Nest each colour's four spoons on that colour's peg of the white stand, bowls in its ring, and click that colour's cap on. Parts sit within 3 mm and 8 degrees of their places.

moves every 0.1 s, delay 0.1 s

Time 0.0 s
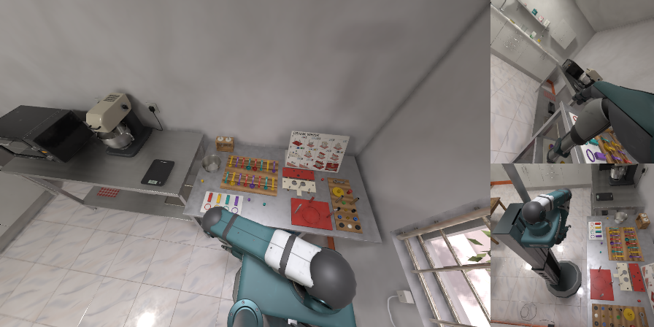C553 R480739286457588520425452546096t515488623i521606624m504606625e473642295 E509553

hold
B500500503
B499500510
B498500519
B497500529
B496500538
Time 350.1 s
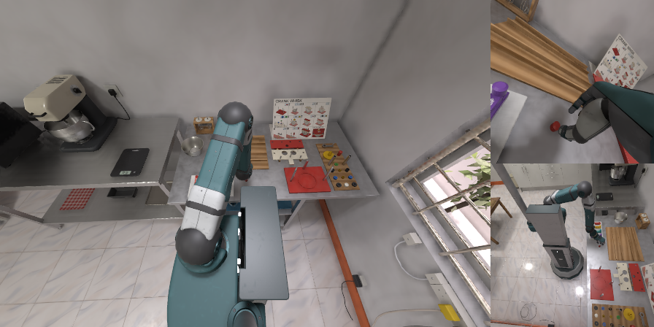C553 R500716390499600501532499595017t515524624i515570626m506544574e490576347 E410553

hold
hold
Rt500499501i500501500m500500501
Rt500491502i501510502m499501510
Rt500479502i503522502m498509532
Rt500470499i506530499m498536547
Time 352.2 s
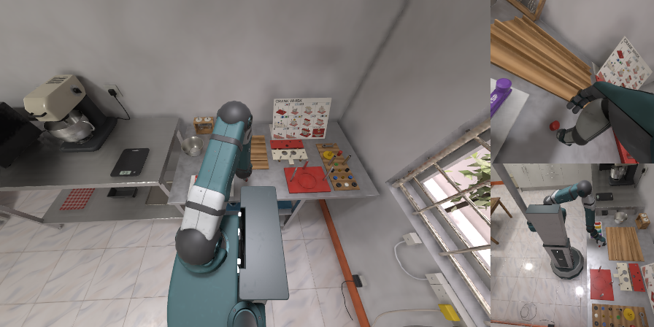C553 R500715390500600500531500595037t515520624i524572625m506573625e490576347 E410553

Rt500502500i500497500m500497500
Rt500499500i501500500
Rt500504499i500499499m500497499
Rt500503500i500499500m500499500
Rt500503500m500499500
Rt501506499i500497500m500498499
Rt500499500i500501500m500501500
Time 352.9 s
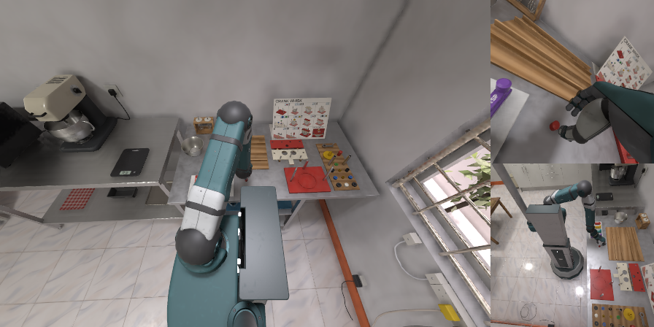C553 R500715390500600500531500595030t515524624i524569625m506569625e490576347 E410553

Rt500499500i500501500m500501500
hold
hold
R500512499
R500524498
R500524499
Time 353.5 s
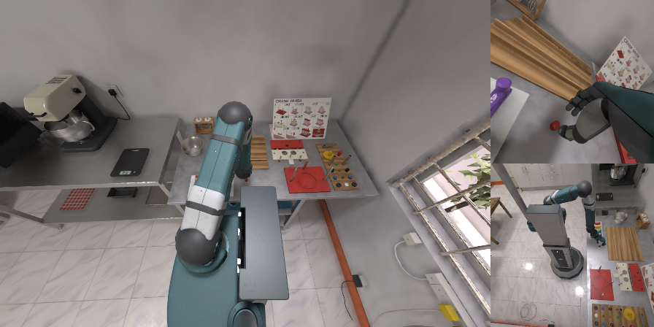C553 R500719390500600500531500595030t515524624i524570625m506569625e490581350 E410553

R500519500
R500514500
R500510500
R500506500
hold
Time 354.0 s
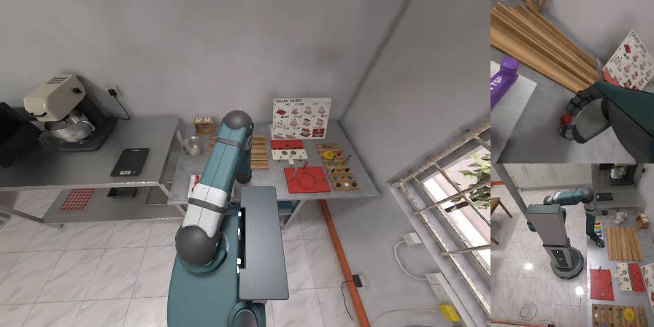C553 R500728390500600500531500595030t515524624i524570625m506569625e491587352 E410553

hold
hold
Rt500504500i500496500m500496500
hold
Ri500496500m500496500
Rt500503500i500496500m500496500
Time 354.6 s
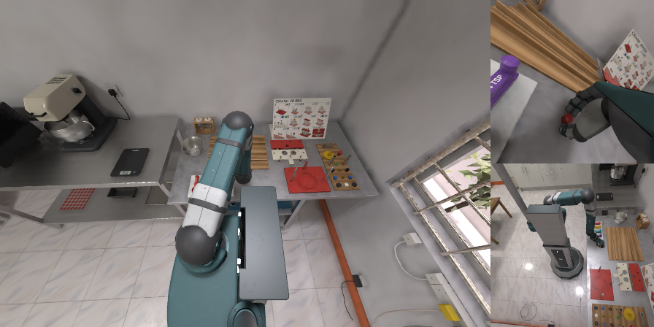C553 R500728390500600500531500595023t515528624i524566625m506566625e491588352 E410553

Rt500503500i500496500m500496500
Rt500503500i500496500m500496500
Rt500503500i500496500m500496500
Rt500503500i500496500m500496500
Rt500504500i500495500m500496500
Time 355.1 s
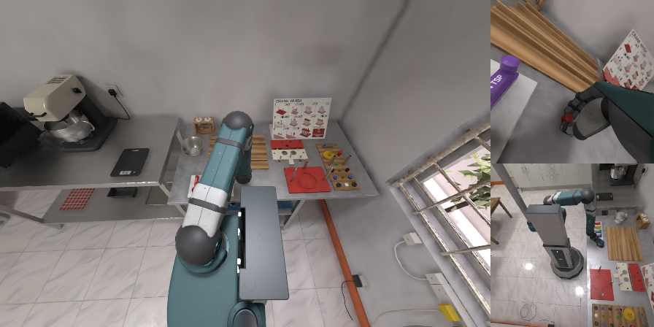C553 R500728390500600500531500595015t516531624i524561625m506560625e491588352 E410553

Rt500499500i500501500m500498500
Rt500507498i499497499m500498499
Rt501516495i498493497m500494497
Rt502519493i498491497m500493496
Rt501514495i499493497m500494497
